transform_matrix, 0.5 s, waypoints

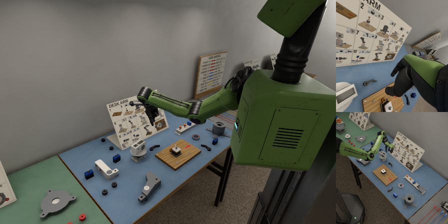R 453 -524 210, -25 10 -96, 0 -99 -10, 21, tips 15 22 124, 15 72 126, 6 44 74, -10 40 66. Base. Camera 296 510 826, 6 -88 -46, -99 -10 6
matrix: 0.969 0.003 -0.245 0.453 0.028 -0.995 0.100 -0.524 -0.244 -0.104 -0.964 0.210; gripper: 0.021; thumb: 0.015 0.022 0.124; index: 0.015 0.072 0.126; middle: 0.006 0.044 0.074; ring: -0.010 0.040 0.066
base: 0.000 0.000 0.000

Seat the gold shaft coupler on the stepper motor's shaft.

matrix: 0.788 -0.553 -0.270 0.333 -0.530 -0.833 0.160 -0.510 -0.314 0.018 -0.949 0.069; middle: 0.007 0.043 0.075; ring: -0.010 0.040 0.067
